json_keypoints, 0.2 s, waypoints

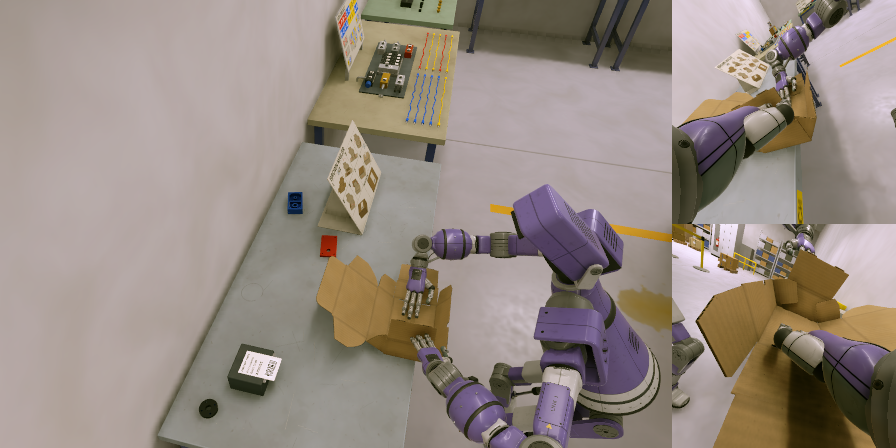R 481 -73 746, -22 19 -96, -6 98 21, 44, tips 55 91 68, 27 143 98, 4 158 97, -18 150 91. L 362 250 880, 4 -7 -100, -54 84 -8, 43, tips 60 -92 69, 28 -147 92, 3 -152 103, -18 -145 97. Base. Camera 327 1020 2202, 30 -64 -71, -90 -44 2
{"right": {"points": [506.7, -95.9, 860.4, 482.7, -103.9, 738.8, 478.9, -41.5, 752.3], "thumb": [54.8, 91.2, 68.3], "index": [26.8, 142.6, 98.2], "middle": [4.2, 157.6, 97.0], "ring": [-18.4, 150.0, 90.9]}, "left": {"points": [356.3, 258.6, 999.8, 344.7, 276.4, 877.5, 378.7, 223.5, 882.8], "thumb": [60.3, -91.7, 69.5], "index": [27.8, -147.5, 91.9], "middle": [3.5, -152.1, 103.3], "ring": [-17.5, -144.9, 97.4]}, "base": [0.0, 0.0, 0.000]}

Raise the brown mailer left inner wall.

{"right": {"points": [506.1, -93.0, 848.7, 479.2, -103.3, 729.5, 476.7, -53.9, 736.3], "thumb": [54.5, 91.1, 68.0], "index": [29.5, 147.0, 91.9], "middle": [2.8, 146.1, 110.2], "ring": [-19.8, 138.4, 104.2]}, "left": {"points": [353.8, 283.7, 1001.7, 341.9, 301.7, 879.4, 376.6, 247.6, 885.0], "thumb": [60.3, -91.2, 68.8], "index": [26.8, -146.5, 92.9], "middle": [6.5, -156.1, 98.3], "ring": [-17.6, -144.8, 97.4]}, "base": [-0.1, 0.0, 0.000]}
